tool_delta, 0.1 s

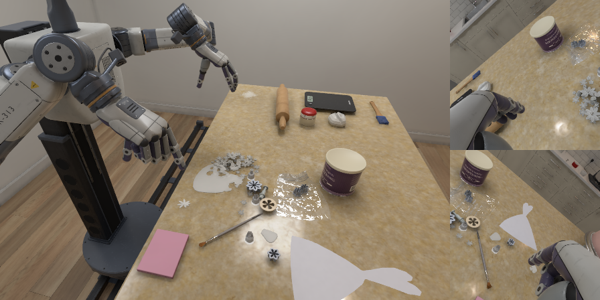R -141 322 399, 0 100 0, 97 0 -23, 72, tips 15 -12 123, 15 106 124, 6 44 75, -10 40 67, -21 39 60. L -31 350 827, 0 100 0, -97 0 23, 96, tips 15 12 123, 21 -106 124, 4 -106 125, -13 -107 122, -28 -104 102. Base. Camera 563, 0 60 80, 100 0 0

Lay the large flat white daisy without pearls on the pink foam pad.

R497500501500500500499t500500500i500500500m500499501r500501499l500500500 L503500500500500500500 B500537500
